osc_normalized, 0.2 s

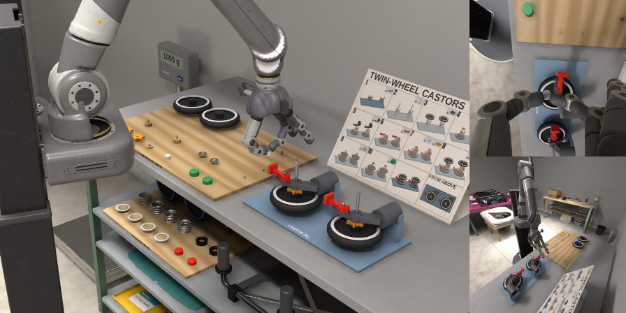R 503 -49 159, 4 1 -100, 93 35 4, 8, tips 0 -18 158, 30 113 166, 0 13 160, -30 114 166. Base. Camera -78 -1481 907, 29 85 -44, 95 -32 0

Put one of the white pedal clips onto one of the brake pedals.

[0.149, -0.254, 0.073, 0.000, 0.000, 0.000, 1.00, 0.000, 0.000, 0.000, 0.000, 0.000, 0.000, 0.000, 0.000, 0.000, 0.000, 0.000, 0.000, 0.000, 0.000, 0.000]
